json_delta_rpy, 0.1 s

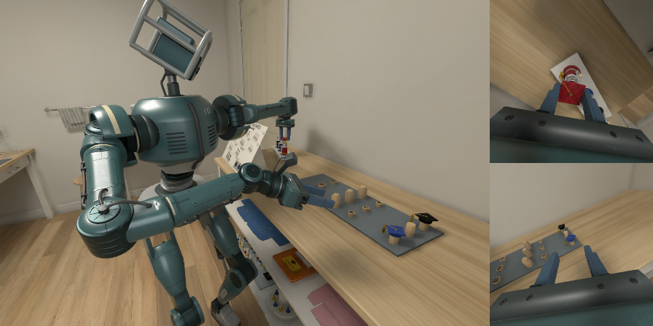R 509 142 190, 59 73 -34, 77 -64 -3, 48. L -96 767 136, 1 0 -100, -99 -11 -1, 40. Base. Camera 749 -348 484, -70 63 -34, 68 73 -5

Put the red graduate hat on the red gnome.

{"left": {"position": {"x": -0.8, "y": 0.6, "z": -5.0}}}
